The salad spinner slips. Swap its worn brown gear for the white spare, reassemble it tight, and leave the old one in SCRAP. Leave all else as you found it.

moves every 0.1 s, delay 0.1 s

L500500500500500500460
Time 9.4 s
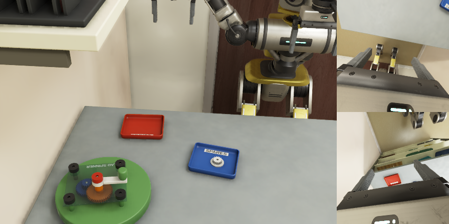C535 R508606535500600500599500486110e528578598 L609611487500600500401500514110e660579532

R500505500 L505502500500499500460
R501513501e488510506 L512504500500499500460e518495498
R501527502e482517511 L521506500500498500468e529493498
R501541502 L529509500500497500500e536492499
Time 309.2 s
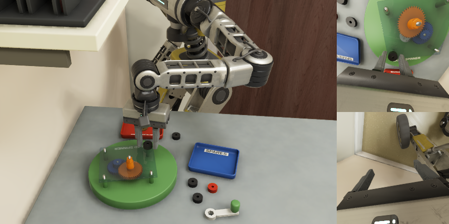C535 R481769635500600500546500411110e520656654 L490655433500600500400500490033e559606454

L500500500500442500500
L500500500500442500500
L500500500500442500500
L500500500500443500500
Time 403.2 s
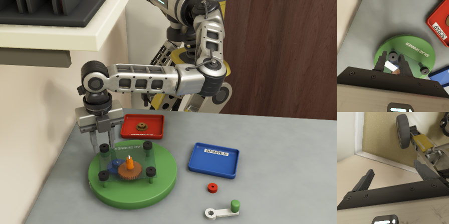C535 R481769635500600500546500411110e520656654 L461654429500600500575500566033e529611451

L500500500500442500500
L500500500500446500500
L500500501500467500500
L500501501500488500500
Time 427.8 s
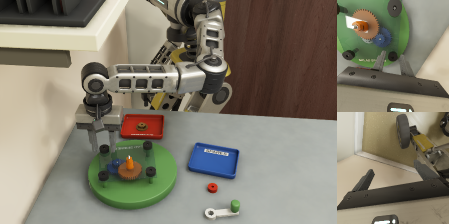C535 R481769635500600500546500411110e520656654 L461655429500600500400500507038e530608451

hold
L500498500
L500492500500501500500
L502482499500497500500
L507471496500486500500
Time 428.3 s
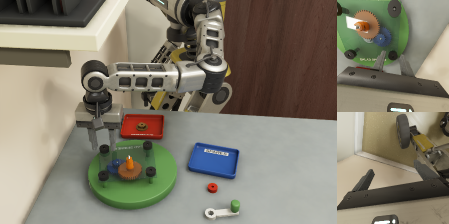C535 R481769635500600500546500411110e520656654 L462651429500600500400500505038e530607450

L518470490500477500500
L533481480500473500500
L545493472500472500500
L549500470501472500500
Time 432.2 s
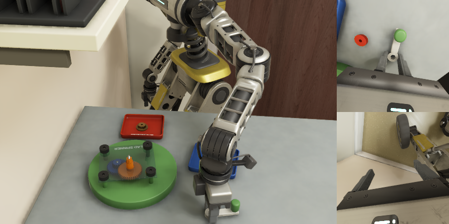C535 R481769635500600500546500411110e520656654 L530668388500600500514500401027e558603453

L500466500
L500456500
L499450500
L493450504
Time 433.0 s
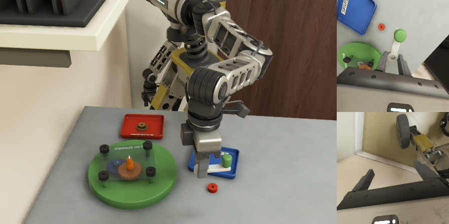C535 R481769635500600500546500411110e520656654 L514636396500600500513500401027e556600452

L452500526e486502496
L451501526500500500500e484502496
L451501525e479503496
L454500524e476504496
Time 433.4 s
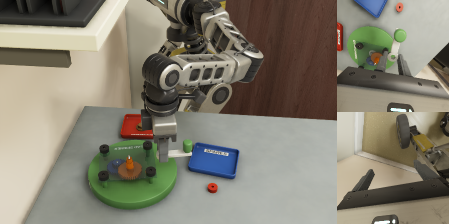C535 R481769635500600500546500411110e520656654 L495636406500600500513500401027e548601451

L459500522e476504497
L467500518e480502498
L477500512
L487500506
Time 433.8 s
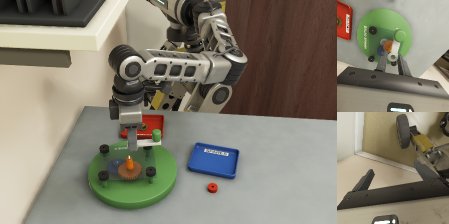C535 R481769635500600500546500411110e520656654 L480636414500600500513500401027e539602450

L496500502
hold
hold
L500507500500501502500
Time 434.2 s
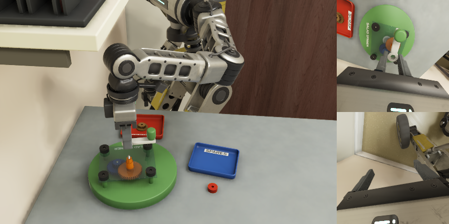C535 R481769635500600500546500411110e520656654 L479636414500600500513500401027e539602450

L501515500500501504500
L502522500499501504500
L501525500499501504500
L500519500500500503500
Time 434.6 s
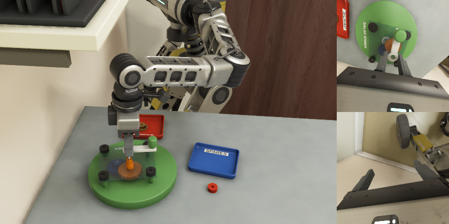C535 R481769635500600500546500411110e520656654 L480645414494600499511500401027e544604450

L501511500
hold
L500501500
hold
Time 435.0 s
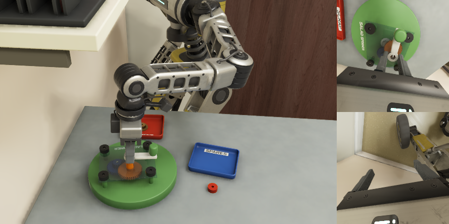C535 R481769635500600500546500411110e520656654 L480648414493600499512500401027e545605451

hold
L500500500
L500501500
hold
L500501500
L499501500
hold
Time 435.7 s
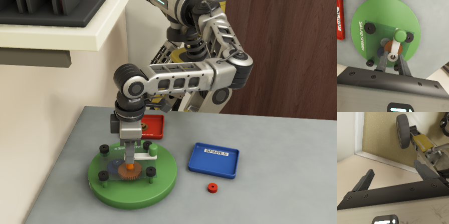C535 R481769635500600500546500411110e520656654 L480648414493600499512500401027e545605451

L499501500
L499501500
L499501500500500498500
L499501500500500496500
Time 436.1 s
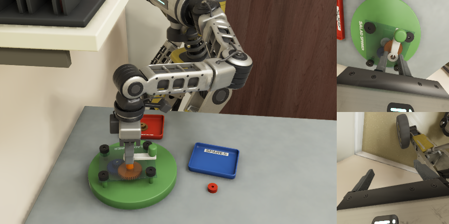C535 R481769635500600500546500411110e520656654 L479648414494600499512500401027e544605450

hold
hold
hold
L500501500501500499500
L500502500501500497500
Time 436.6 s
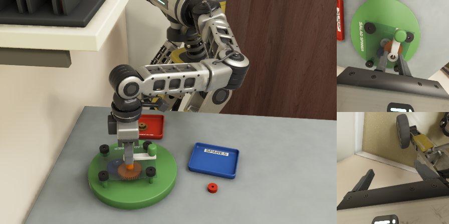C535 R481769635500600500546500411110e520656654 L479649414497600500512500401027e542605450

L500504500
L500505500500500499500
L500505500
hold
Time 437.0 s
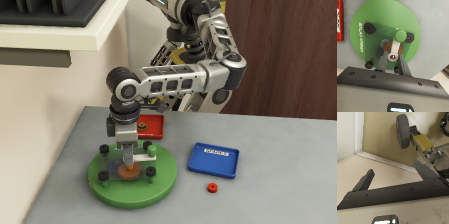C535 R481769635500600500546500411110e520656654 L479650414500600500512500401027e541606450

hold
L500501500500500500512
hold
hold
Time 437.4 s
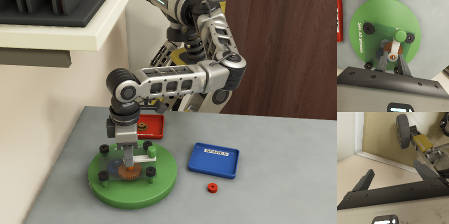C535 R481769635500600500546500411110e520656654 L479651414500600500512500401039e541606450

hold
L500499500
L500494500
L500487500
L502476500
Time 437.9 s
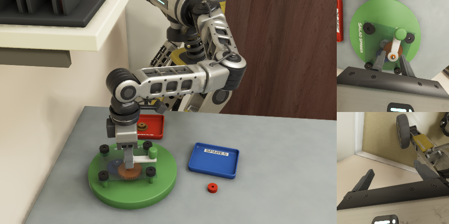C535 R481769635500600500546500411110e520656654 L479649414500600500512500401039e541605450

L504466499500497500500
L521472497500486500500
L541487496500473500500
L553497494500466500500
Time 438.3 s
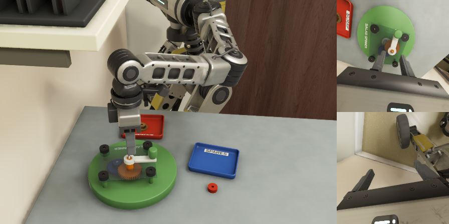C535 R481769635500600500546500411110e520656654 L489637413500600500533500406039e548602451

L554500494500464500500
L553500494500464500500
L553500494501464500500
L553502494501463499500
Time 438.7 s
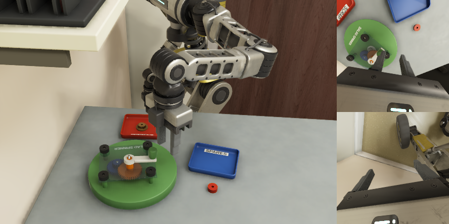C535 R481769635500600500546500411110e520656654 L513637411499600500577500437039e567597457

L552505494500462499500
L543518496500461500500e526492515
L530534497500459500500
L516542498500463500500
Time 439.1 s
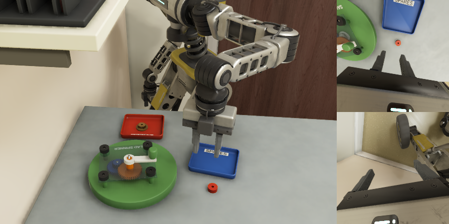C535 R481769635500600500546500411110e520656654 L530643409500600500599500484039e578593463

L506542500500470500500
L501532500500479500500
L500521500500486499500
L499511500500493500500
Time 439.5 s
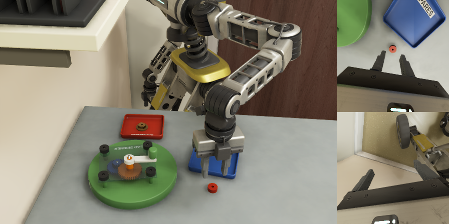C535 R481769635500600500546500411110e520656654 L533659409500600500597500525039e578592463

L499504500500498500500
L500500500
hold
hold
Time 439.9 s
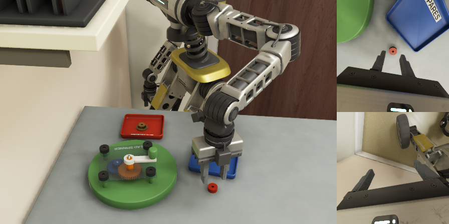C535 R481769635500600500546500411110e520656654 L533661409500600500596500529039e578592463

L500503500
L500507500
L500514500
L500519501
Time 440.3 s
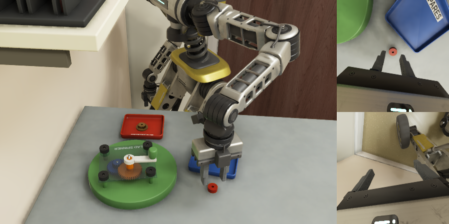C535 R481769635500600500546500411110e520656654 L533664409500600500596500529039e577593463

L500517501
L500512500
L500506500499499500500
hold
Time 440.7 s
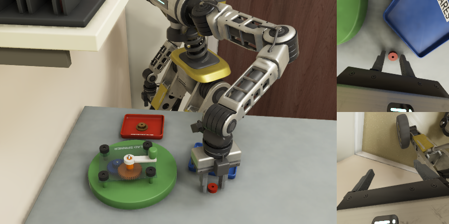C535 R481769635500600500546500411110e520656654 L533670409500600500596500529039e576593462

L500500500500500500500
hold
L500500500500500500460
hold
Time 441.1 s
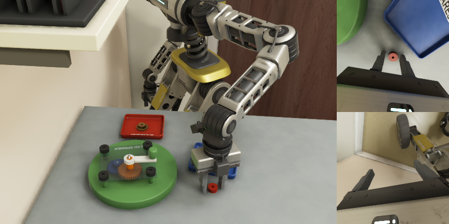C535 R481769635500600500546500411110e520656654 L533670409500600500596500529024e576593462

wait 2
L500499500
L500494500
L499488500500499500500
L500476500500493500500
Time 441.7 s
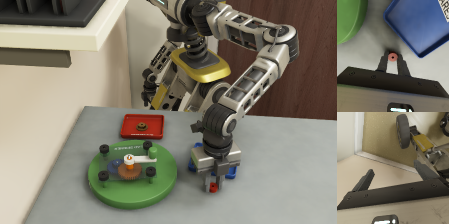C535 R481769635500600500546500411110e520656654 L533667409500600500595500530024e577593462

L500464500500486500500
L500455500500481500500
L499450500501478500500
L492451501501475500500e496503497
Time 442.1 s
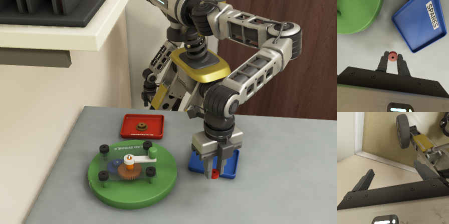C535 R481769635500600500546500411110e520656654 L532651409500600500586500550024e579591464

L481455502500472500500e489507492
L466470504500472500500e479511485
L454486505500474500500
L447496505500475500500
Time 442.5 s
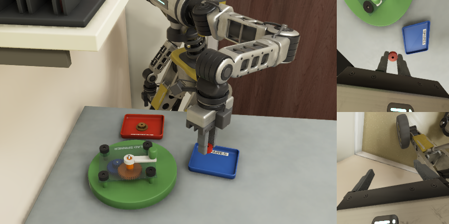C535 R481769635500600500546500411110e520656654 L522635410500600500559500581024e570595459

L446500506500476500500
L446501506500477500500
L446501506500477500500
L451501505500478500500
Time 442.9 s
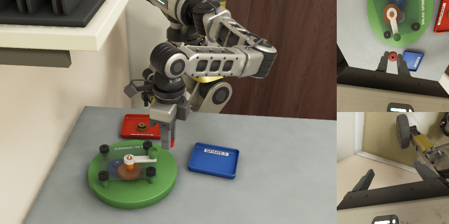C535 R481769635500600500546500411110e520656654 L498634413500600500527500596024e552601452

L457500504500481500500
L468500504500486501500
L479500503500491501500
L489500501500495500500
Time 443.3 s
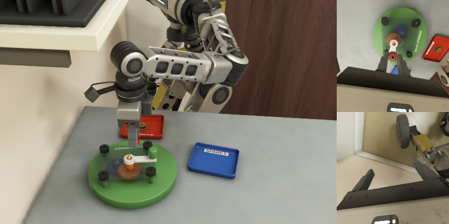C535 R481769635500600500546500411110e520656654 L481635414500600500500500600024e539603450

hold
hold
hold
hold
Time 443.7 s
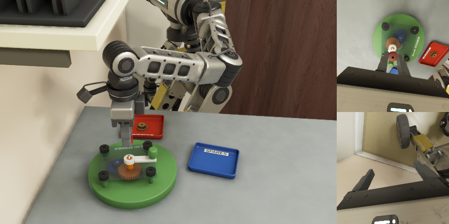C535 R481769635500600500546500411110e520656654 L480635414500600500499500600024e538603450

L500506500
L500513499
L500521499
L500525500
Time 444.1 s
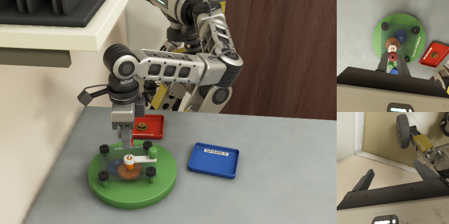C535 R481769635500600500546500411110e520656654 L480640414500600500499500600024e539604450

L500520500
L500512500
L500507500
L500505500
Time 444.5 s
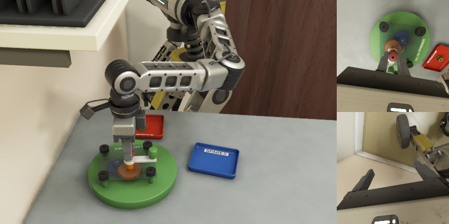C535 R481769635500600500546500411110e520656654 L480646414500600500499500600024e540606450

hold
L500501500
L500501500500500500500
hold
L500501500500504500500
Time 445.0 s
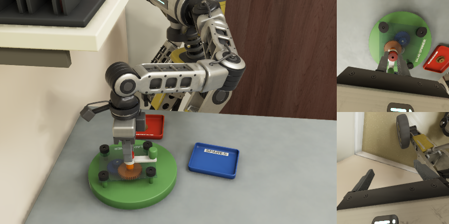C535 R481769635500600500546500411110e520656654 L479647414500600500499500600024e540606450

L500501500500524500500
L500501500500546500500
L500501500500556500500
L500501500500558500500
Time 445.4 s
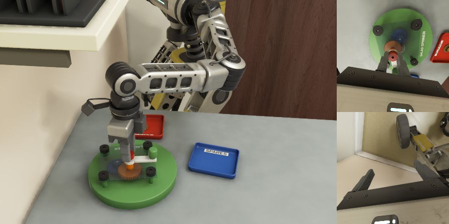C535 R481769635500600500546500411110e520656654 L480647414500600500553500585024e540606450

L500501499500558500500
L500501499500558500500
L500501499500558500500
L500501499500558500500
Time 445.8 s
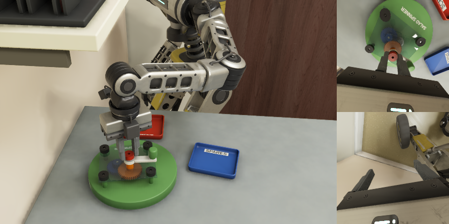C535 R481769635500600500546500411110e520656654 L480647414500600500597500525024e540606450

L499501499500557500500
L499501499500557500500
L499501499500558500500
L499501499500558500500
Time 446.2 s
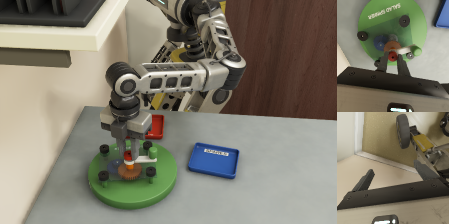C535 R481769635500600500546500411110e520656654 L480647414500600500581500442024e541605450

L499501499500558500500
L499501499500558500500
L499501500500558500500
L499501500500557500500
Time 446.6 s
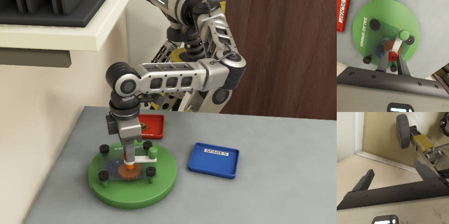C535 R481769635500600500546500411110e520656654 L480647414500600500496500400024e541605450

L499501500500557500500
L499501500500558500500
L499501500500558500500
L499501500500558500500
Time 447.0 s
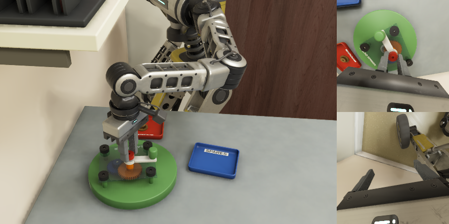C535 R481769635500600500546500411110e520656654 L480647414500600500421500438024e541605450

L499501500500558500500e501497500
L499501500500558500500
L499501500500558500500
L499501500500553500500
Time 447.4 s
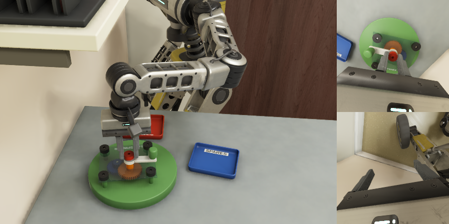C535 R481769635500600500546500411110e520656654 L480647414500600500402500521024e541604450

L499501500500533500500
L500501500500512500500
hold
hold
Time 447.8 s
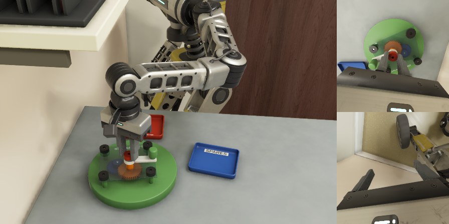C535 R481769635500600500546500411110e520656654 L480647414500600500413500549024e541604450

L500501500500500500510
L500501500500500500509
hold
L500500500
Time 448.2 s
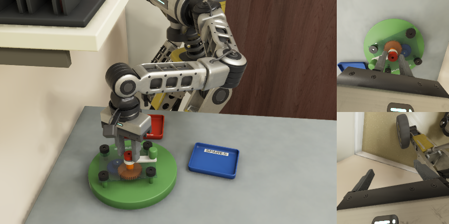C535 R481769635500600500546500411110e520656654 L480647414500600500413500549033e541604450

L500500500500496500500
L500500500500476500500
L500499500500454500500
L500499500500444500500
